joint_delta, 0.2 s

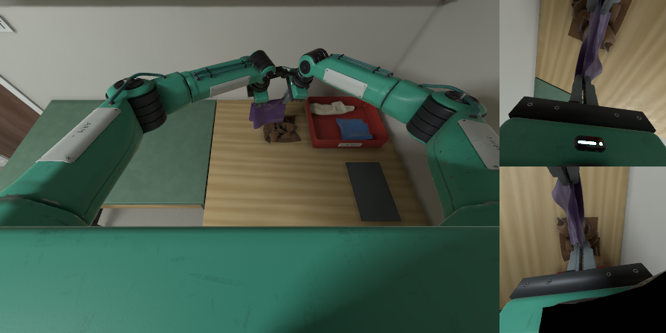R joints 73 28 -85 67 81 -60 -63, 772 -149 242, 25 27 -93, 94 14 29, 4. L joints 75 3 -90 56 63 -72 -24, 755 -37 241, 29 -1 -96, -95 -15 -29, 4. Torso joints 822. Base. Head 0 60. Camera 125 -1 815, 50 0 -87, 0 -100 0

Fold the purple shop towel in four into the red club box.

R499477517428529497396499 L502462503434491502516498 B500500500 E500500
